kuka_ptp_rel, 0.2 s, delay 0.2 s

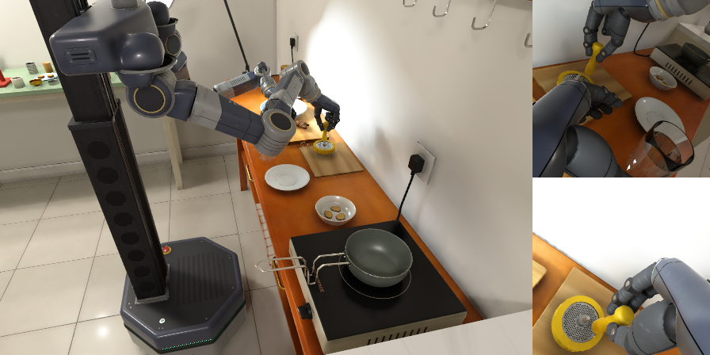R joints 3 66 -71 70 27 -79 62, 601 37 120, 2 -1 -100, 100 -1 2, 5, tips 15 34 124, 24 55 125, 5 54 125, -10 43 56, -22 42 51. L joints 47 27 -35 80 83 -96 -7, 441 140 122, -45 -75 -48, -86 51 0, 96, tips 15 8 124, 22 -102 125, 4 -103 125, -13 -103 121, -28 -100 104. Torso joints 541. Base. Camera 195 -991 688, 15 80 -58, 98 -20 -2

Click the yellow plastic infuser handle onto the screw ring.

R: PTP_REL {A1 -0.26, A2 0.06, A3 0.03, A4 -0.23, A5 -0.04, A6 0.03, A7 0.08}
R: GRIP(0.0)
R: SET_thumb({thumb_x 0.2, thumb_y -3.5, thumb_z 1.0})
R: SET_index({index_x 0.6, index_y 2.1, index_z 1.1})
R: SET_middle({middle_x -0.3, middle_y 1.6, middle_z 0.7})
L: PTP_REL {A1 0.17, A2 -0.30, A3 0.12, A4 0.01, A5 0.01, A6 -0.12, A7 -0.08}
L: GRIP(96.0)
